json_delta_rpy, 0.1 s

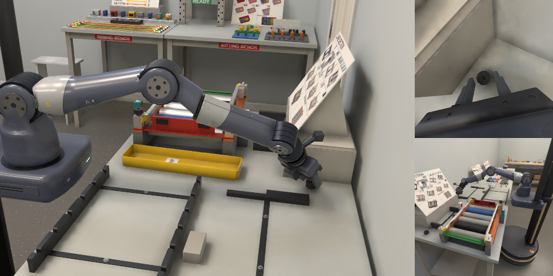R 823 166 33, 42 48 -77, 75 -66 0, 44. Base. Camera 701 -983 666, -14 90 -42, 98 17 3

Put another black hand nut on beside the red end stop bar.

{"arm": {"position": {"x": 1.3, "y": 0.3, "z": -2.2}}}
